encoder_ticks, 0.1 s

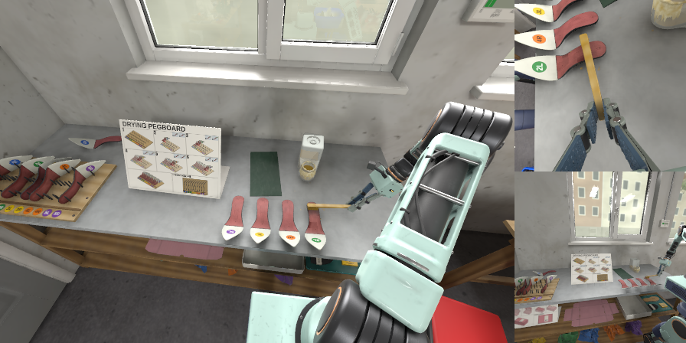R joints 31 64 -4 75 24 69 43, 478 -185 52, -17 50 -85, 98 3 -18, 13. Torso joints 408. Base. Head 6 49. Camera -3 143 762, 66 7 -75, 10 -99 0
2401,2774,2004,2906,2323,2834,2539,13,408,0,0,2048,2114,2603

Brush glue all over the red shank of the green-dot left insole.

2395,2785,2001,2890,2317,2846,2548,9,408,0,0,2048,2112,2602
